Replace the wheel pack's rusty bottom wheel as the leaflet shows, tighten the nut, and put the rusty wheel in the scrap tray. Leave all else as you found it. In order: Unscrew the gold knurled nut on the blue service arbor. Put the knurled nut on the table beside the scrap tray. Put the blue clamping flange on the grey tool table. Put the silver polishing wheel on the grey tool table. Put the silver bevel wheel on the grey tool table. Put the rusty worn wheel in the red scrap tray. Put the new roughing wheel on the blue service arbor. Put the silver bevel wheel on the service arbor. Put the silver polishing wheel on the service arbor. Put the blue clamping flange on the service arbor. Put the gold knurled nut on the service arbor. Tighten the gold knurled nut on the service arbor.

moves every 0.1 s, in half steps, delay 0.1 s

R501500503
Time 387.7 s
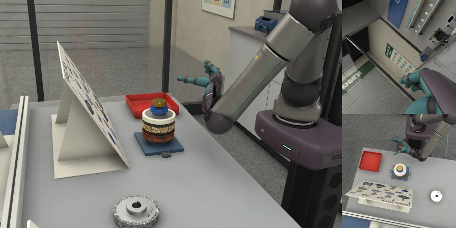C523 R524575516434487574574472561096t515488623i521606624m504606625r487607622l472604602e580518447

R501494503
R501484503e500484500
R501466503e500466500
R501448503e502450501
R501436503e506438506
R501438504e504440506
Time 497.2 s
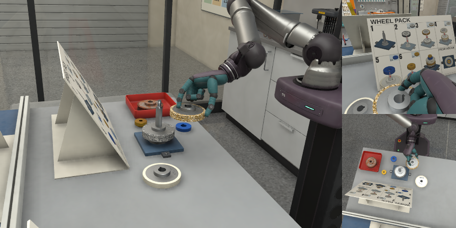C523 R519587473469577444406484530045t514506625i516587626m506544563r490542557l478541551e567529580

R429450559500544500500e505468487
R425470560502540501500
R431492556501534503500
R451512540501522503500
R475520523499512502500
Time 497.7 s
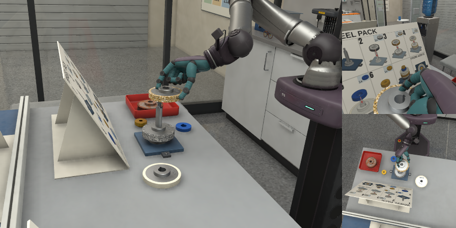C523 R503581485454577455419484556045t515506625i514587626m506545563r490542556l478542551e568522577

R493518508
hold
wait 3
R502498501
R500500500
R498504499
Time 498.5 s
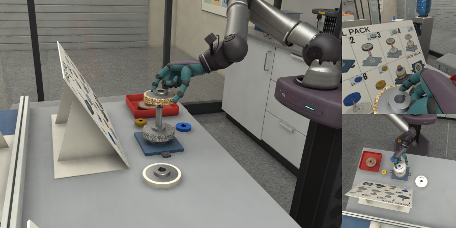C523 R501584487453577457421485559045t515506625i514587626m506545563r490542556l478542551e566524577

R498508499
R500512500
R502512501t502531496r500501500
R504512501
R504510499e494516500
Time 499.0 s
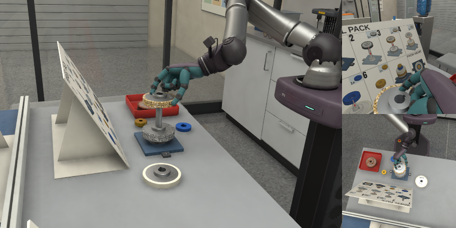C523 R500586487453577457421485559045t515506625i514587626m506545563r490543556l478542551e565526576

R504510501e494514498
R504512501e494516498
R502512501
R502512501t501531496i504469496
R502510501
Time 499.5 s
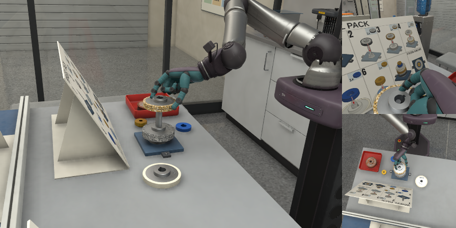C523 R500590487453577457421485559045t514506625i514587626m506545563r490543556l478542551e564529576

R504510501
R504512501
R502512501502502501500
R502510501
hold
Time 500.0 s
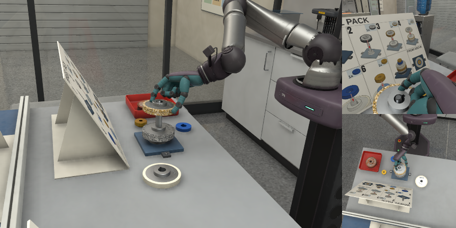C523 R500593487452577457421484559045t513506625i516587626m506545563r490543556l478542551e563531576

hold
hold
R502510501
R502522501t503531496
R502540501
